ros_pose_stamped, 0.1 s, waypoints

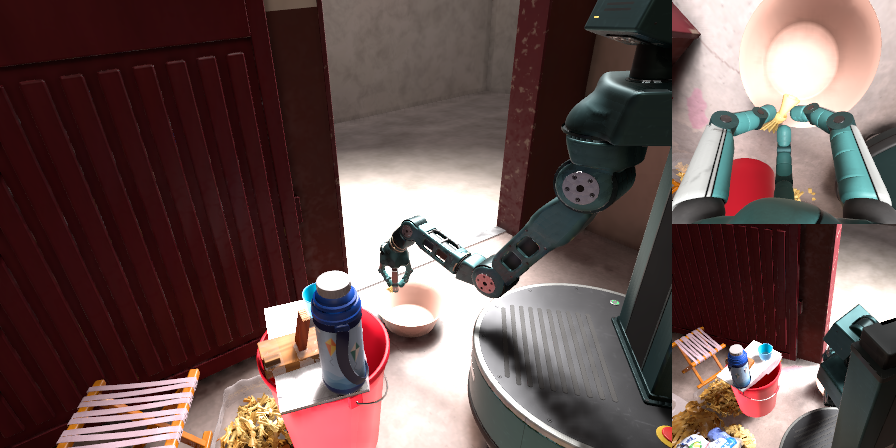R 507 -256 177, 0 0 -100, -94 35 0, 20, tips 0 -19 152, 15 9 151, -15 9 151. Camera 291 795 979, 32 -83 -46, -95 -31 -9
pose: {position: {x: 0.5065, y: -0.2556, z: 0.1766}, orientation: {x: 0.570, y: -0.822, z: -0.002, w: 0.002}}
gripper: {position: 0.0196}
thumb: {thumb_x: 0.0000, thumb_y: -0.0194, thumb_z: 0.1521}
index: {index_x: 0.0152, index_y: 0.0088, index_z: 0.1508}
middle: {middle_x: -0.0151, middle_y: 0.0087, middle_z: 0.1508}

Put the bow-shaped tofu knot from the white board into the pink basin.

pose: {position: {x: 0.4793, y: -0.2840, z: 0.1493}, orientation: {x: 0.524, y: -0.852, z: 0.000, w: 0.003}}
gripper: {position: 0.0180}
thumb: {thumb_x: 0.0000, thumb_y: -0.0177, thumb_z: 0.1511}
index: {index_x: 0.0150, index_y: 0.0094, index_z: 0.1507}
middle: {middle_x: -0.0152, middle_y: 0.0085, middle_z: 0.1509}
